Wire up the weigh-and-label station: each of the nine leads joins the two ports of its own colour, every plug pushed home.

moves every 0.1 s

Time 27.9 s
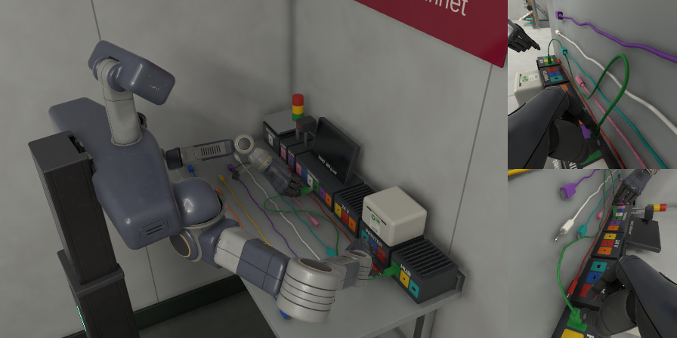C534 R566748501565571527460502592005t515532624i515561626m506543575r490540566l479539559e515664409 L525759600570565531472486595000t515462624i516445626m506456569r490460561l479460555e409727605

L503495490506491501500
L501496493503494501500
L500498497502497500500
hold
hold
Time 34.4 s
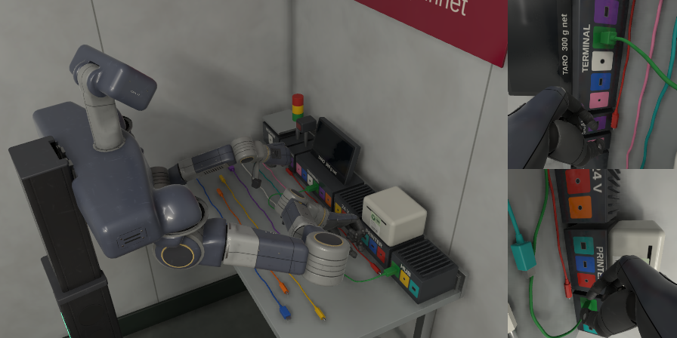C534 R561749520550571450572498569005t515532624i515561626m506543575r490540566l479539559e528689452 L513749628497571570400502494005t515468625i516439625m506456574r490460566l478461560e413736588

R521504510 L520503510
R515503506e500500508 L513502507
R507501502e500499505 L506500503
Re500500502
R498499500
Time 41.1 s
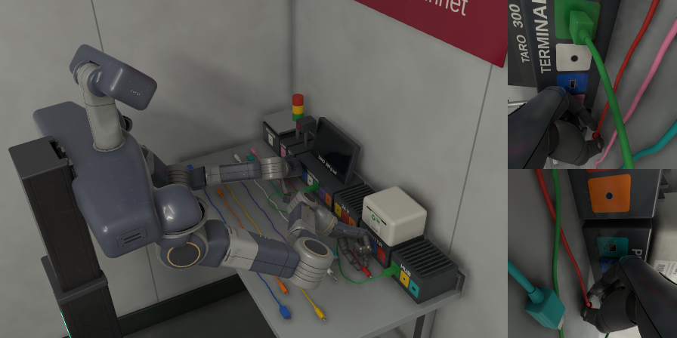C534 R565764521530570436592498540000t515536625i516558627m506543575r490540566l479539559e521707468 L517764631471571565409502458001t514465624i515440626m507456574r490460566l478461560e429732585

Rt500506500i501492499 Lt501495500i501506500
Rt500503500 Lt501495500i501506500
Rt501505498i501492497m500500498r500500499l500501499 Li501507500
Rm500500497r500500497l500501498 Lt501498499i501505498
Rt501506498m500500497l501500497 Lt500496498i501507497m500500498r500500498l501500498
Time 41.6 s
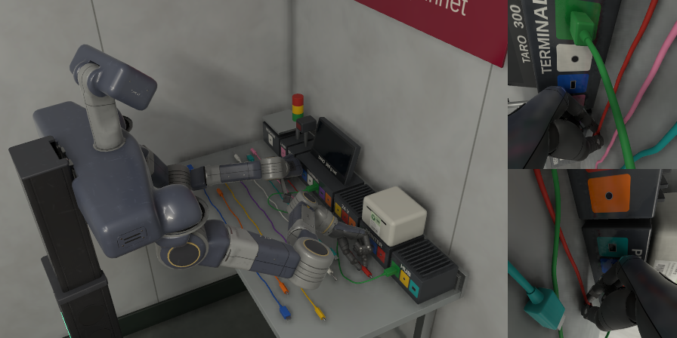C534 R565764521530570436592498540000t515537625i516556626m506544572r490540564l479540558e521707468 L517764631472571565409502458000t515462625i516443627m506456574r490460566l478461560e429732585

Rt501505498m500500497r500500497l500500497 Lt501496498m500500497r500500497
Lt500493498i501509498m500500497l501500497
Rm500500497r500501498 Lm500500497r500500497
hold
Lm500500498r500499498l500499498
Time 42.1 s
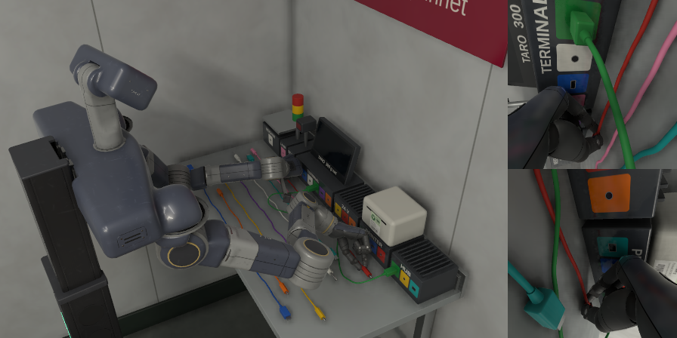C534 R565764521530570436592498540000t515538624i516556626m506544569r490541561l478539556e521707467 L517764631472571565409502458000t514462624i516444627m507456570r490460562l479461556e429732585

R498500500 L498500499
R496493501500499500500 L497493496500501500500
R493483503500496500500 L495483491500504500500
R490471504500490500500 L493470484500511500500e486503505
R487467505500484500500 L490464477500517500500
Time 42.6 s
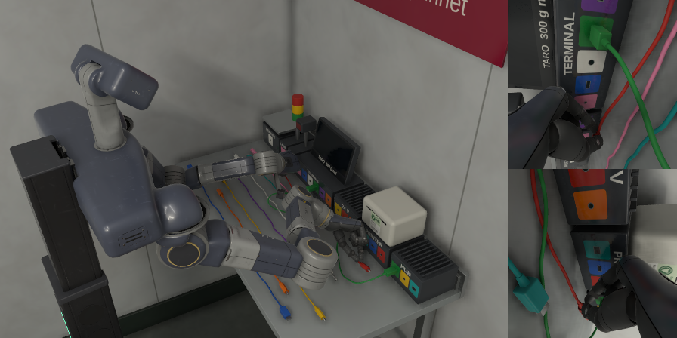C534 R562756523537571439587498550000t515540624i517552625m506544568r490541561l478539556e523705465 L515755626479571568405502469000t514462624i516444626m507456569r490459561l479460555e425733585

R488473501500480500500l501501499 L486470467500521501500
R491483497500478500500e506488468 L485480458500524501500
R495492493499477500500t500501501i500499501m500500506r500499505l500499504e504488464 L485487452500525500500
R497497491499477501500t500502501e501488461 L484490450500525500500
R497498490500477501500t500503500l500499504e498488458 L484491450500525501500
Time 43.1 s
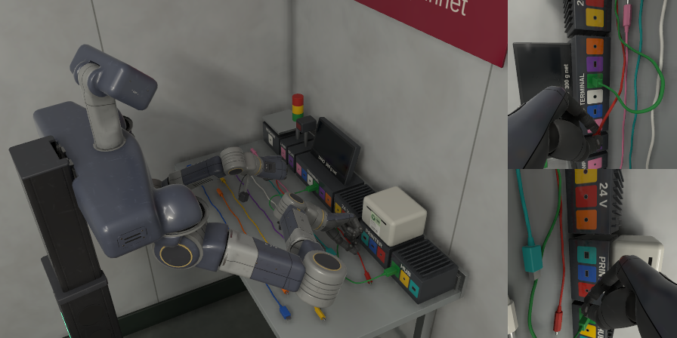C534 R559749522558570459558499581000t515540625i516553626m506543574r491540565l478539559e525698447 L508746603511570570401501514000t514462624i516444626m507456569r490459561l479460555e409741579

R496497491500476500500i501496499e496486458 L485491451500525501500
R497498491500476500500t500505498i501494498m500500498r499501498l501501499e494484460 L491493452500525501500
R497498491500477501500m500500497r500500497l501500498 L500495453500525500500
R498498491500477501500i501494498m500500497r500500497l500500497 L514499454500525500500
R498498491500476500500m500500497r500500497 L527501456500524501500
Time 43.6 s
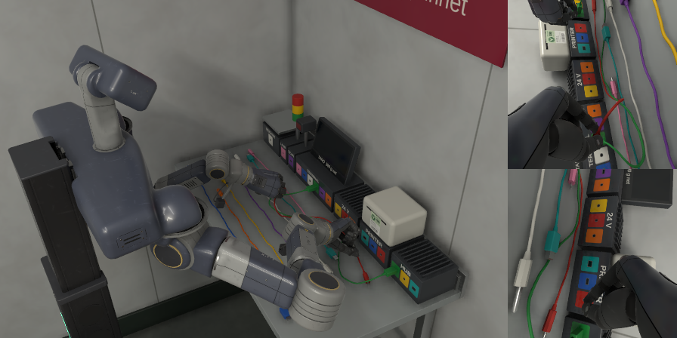C534 R558748518570570488517499599000t515540624i517551626m506544571r490540563l479539557e521689425 L510743576541570558418500558000t514462624i516444626m507456569r490459561l479460555e403744575

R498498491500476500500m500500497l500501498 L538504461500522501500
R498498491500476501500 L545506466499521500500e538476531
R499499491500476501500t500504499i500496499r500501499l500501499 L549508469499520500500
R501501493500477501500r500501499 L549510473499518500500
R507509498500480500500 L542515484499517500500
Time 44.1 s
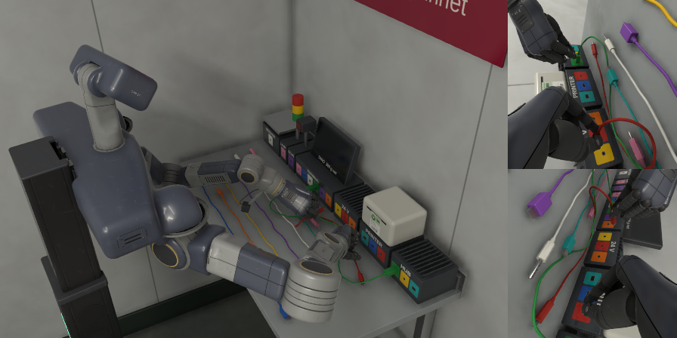C534 R559749514568571519473500596000t515540624i517551626m506544569r490541561l478540555e517672415 L536748558558571539445499584000t514462624i516444626m507456569r490459561l479460555e423732589

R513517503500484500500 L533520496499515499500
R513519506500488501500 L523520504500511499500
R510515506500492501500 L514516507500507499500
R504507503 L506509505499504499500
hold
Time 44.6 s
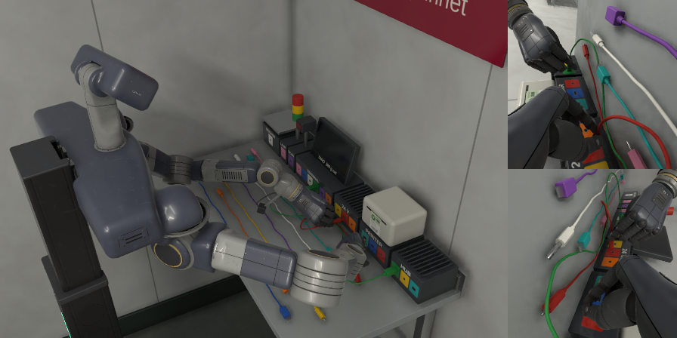C534 R565756517564571529458500591000t515540625i517551626m506544569r490541561l478540555e521671422 L546756558564571529459500591000t514462624i516444626m507456569r490459561l479460555e431726592

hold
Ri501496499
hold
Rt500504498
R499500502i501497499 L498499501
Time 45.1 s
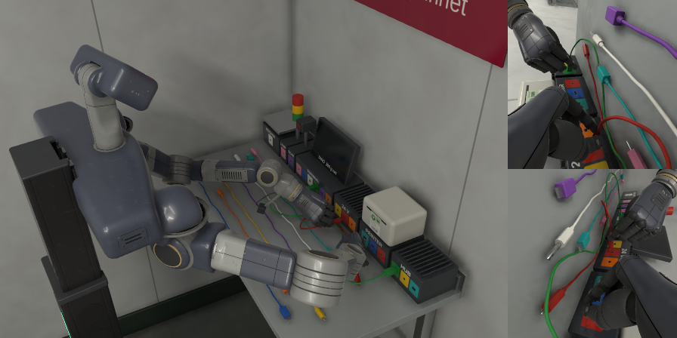C534 R565756517564571529459500591000t515540624i517551626m506544569r490541561l478540555e521671422 L545756559564571529459500591000t514462624i516444626m507456569r490459561l479460555e431726592

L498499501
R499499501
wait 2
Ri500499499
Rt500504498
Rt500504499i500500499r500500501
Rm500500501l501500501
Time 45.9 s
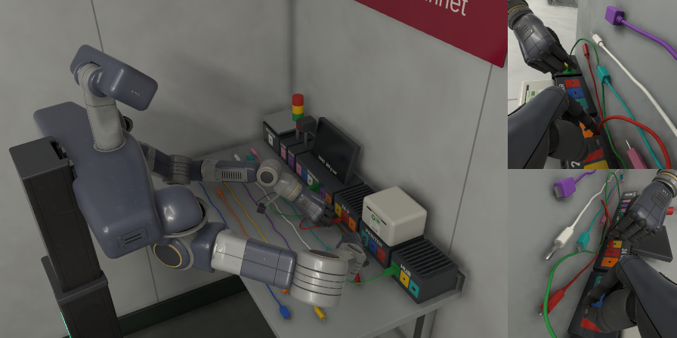C534 R565756517564571529459500591000t514538624i518549625m506544569r490541561l478540555e521671422 L545756559564571529459500591000t514462624i516444626m507456569r490459561l479460555e430726592

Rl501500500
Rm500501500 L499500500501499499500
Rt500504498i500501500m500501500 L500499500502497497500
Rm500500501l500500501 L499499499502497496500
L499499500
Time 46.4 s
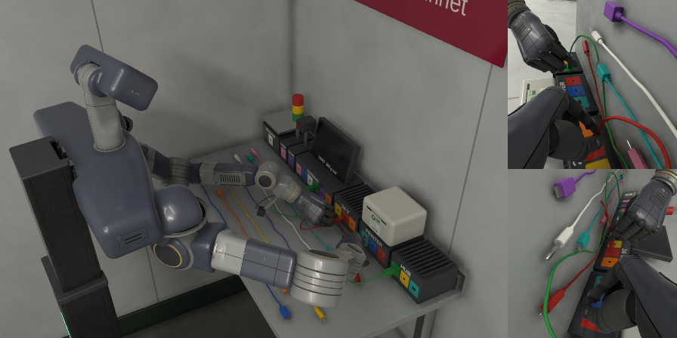C534 R565756517564571529459500591000t514538624i518549625m506544570r490541562l479540556e521671422 L546756559566568533456500590000t514462624i516444626m507456569r490459561l479460555e429728591

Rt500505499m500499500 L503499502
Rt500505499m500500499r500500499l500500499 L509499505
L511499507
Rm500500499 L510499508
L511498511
